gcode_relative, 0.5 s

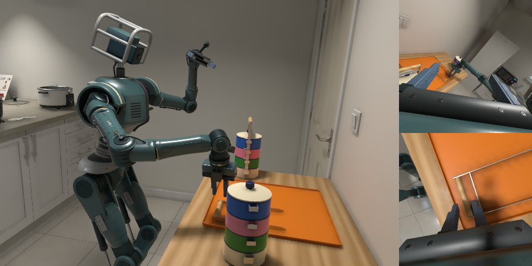R 549 -292 89, 4 27 -96, 99 -11 1, 29. L 362 207 532, 45 -89 -13, -81 -46 37, 110. Base. Camera 669 -1280 544, -20 95 -24, 98 21 5

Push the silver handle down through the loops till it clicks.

T1 G91 G1 X-5.2 Y10.2 Z-14.2 A-0.6 B0.7 C5.0 S28.9
